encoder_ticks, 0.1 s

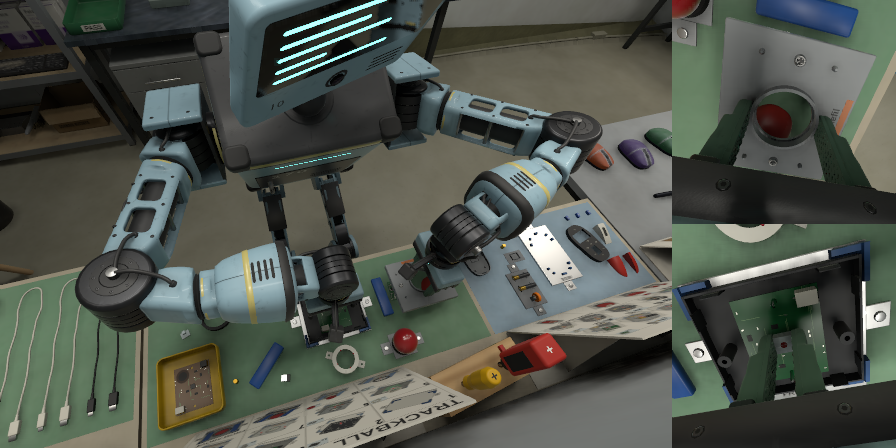R joints 131 20 -99 109 -85 82 -92, 440 -35 28, 0 0 -100, 0 -100 0, 15. L joints 136 45 -98 119 99 -85 -17, 444 174 68, -2 -3 -100, -100 1 2, 57. Torso joints 307. Base. Camera 639 -105 727, -50 17 -85, 29 96 3
3535,2277,925,3288,1077,2981,1003,15,3597,2558,930,3405,3179,1080,1853,57,307,0,0,2048

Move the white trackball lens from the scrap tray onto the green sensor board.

3534,2277,925,3288,1076,2980,1003,28,3597,2558,930,3405,3180,1080,1853,45,307,0,0,2048
